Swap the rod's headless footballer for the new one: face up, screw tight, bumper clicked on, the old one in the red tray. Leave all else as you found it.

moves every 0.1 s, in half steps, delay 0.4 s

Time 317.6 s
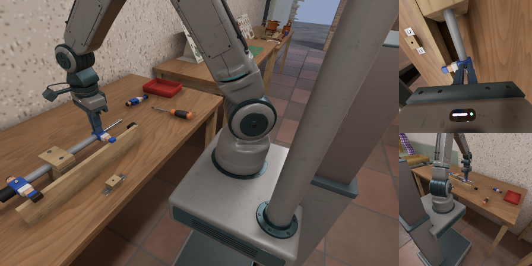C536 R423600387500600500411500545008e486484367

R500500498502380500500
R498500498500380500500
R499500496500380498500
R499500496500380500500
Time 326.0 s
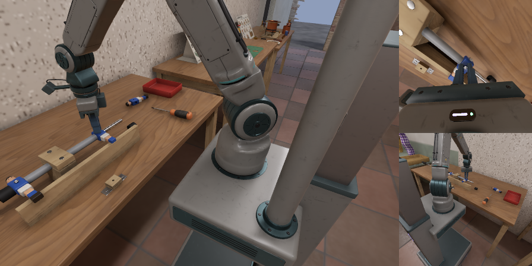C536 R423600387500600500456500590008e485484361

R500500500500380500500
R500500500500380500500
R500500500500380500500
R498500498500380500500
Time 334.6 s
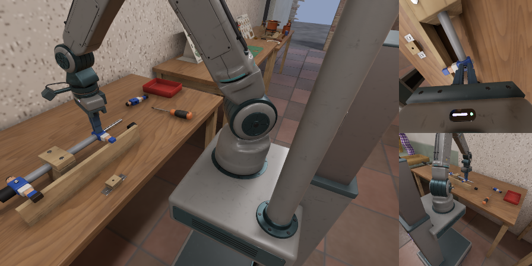C536 R423600387500600500422500563008e485484363

R500500498500380498500
R500500498500380500500
R500500498500380500500
R500500498500380500500
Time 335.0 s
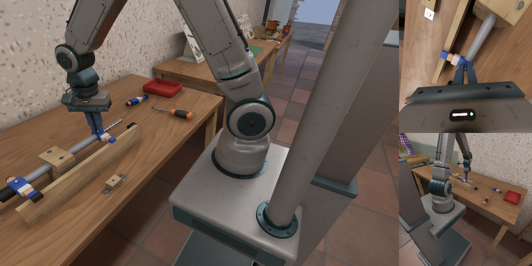C536 R423600387500600500402500482008e487483370

R500500498500380500500
R499500496500380500500
R499500496500380500500
R499500496500380500500
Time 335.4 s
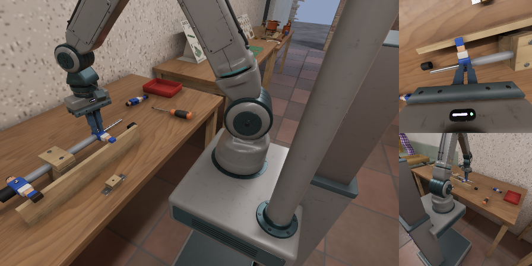C536 R423600388500600500450500414008e488483376

R499500496500380502500
R499500496500380502500e504504525
R499500496500380500500
R499498494500380500500
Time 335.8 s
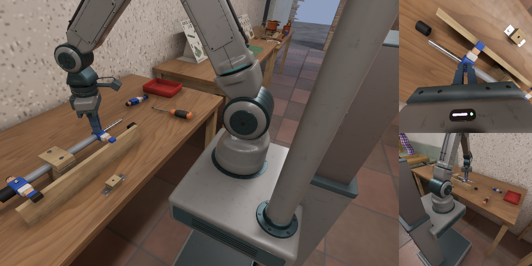C536 R423600388500600500533500405008e489484381

R499498494500380502500
R499498494498378502500
R499498494500378500500
R499498494500380502500
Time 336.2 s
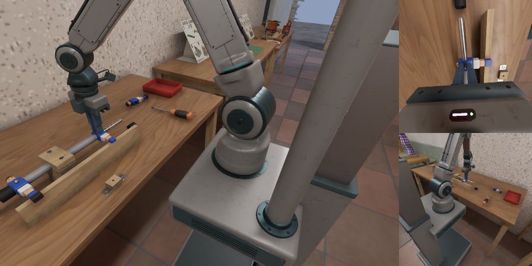C536 R423600388500600501596500473008e490485389

R499498494498380502500
R499498494498380502500
R499498494500388502500
R499500494500428502500
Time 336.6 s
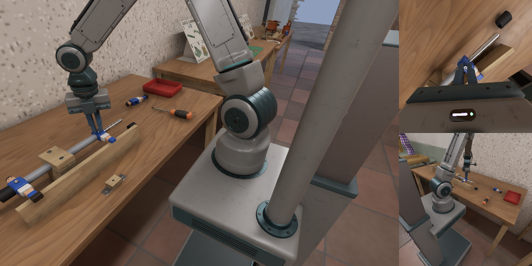C536 R423600388500600501588499547008e491486394

R499500494498470500500
hold
hold
hold
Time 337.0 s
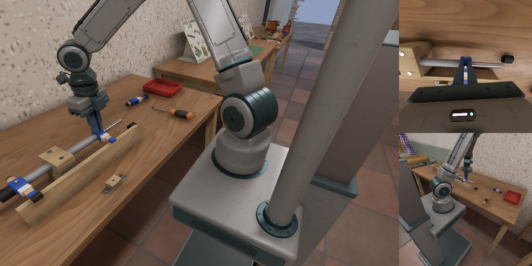C536 R423599388500600501524499597008e492489403

R499498494
R499494494
R499492494
R499492496
hold
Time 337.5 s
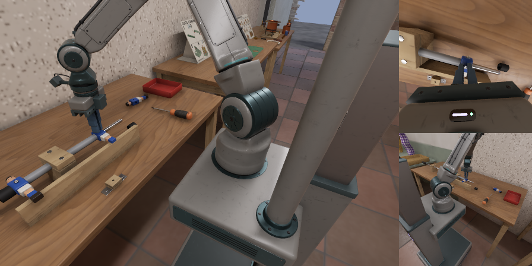C536 R423599388500600501511499599008e492490405

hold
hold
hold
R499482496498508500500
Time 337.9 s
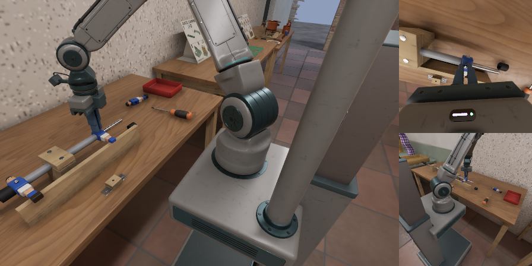C536 R423598388500600501511499599008e493490404

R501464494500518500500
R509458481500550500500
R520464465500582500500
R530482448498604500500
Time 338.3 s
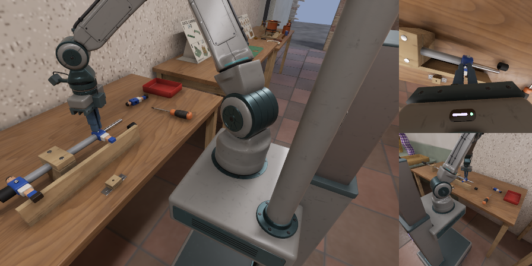C536 R423598388500600500511499599008e494489404

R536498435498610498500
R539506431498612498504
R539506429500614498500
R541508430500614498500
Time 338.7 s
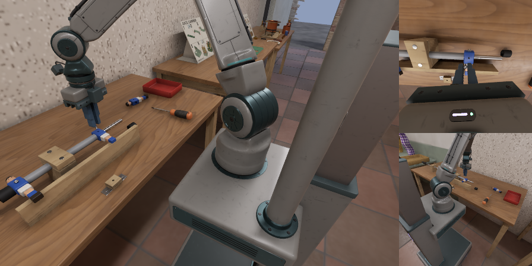C536 R425591384500600500542500591009e497484397

R541512431498612498500
R536522437498602500500
R531534442500588500500
R526550451500554500500
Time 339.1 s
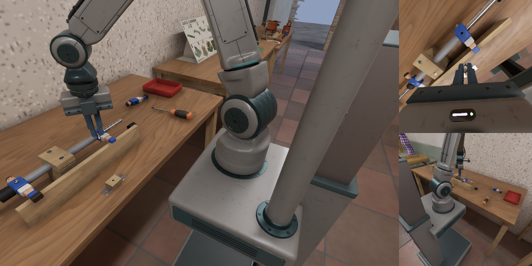C536 R432591370500600500594500533008e500478383

R520562461
R512562474498504498500
R507552483
R503532492
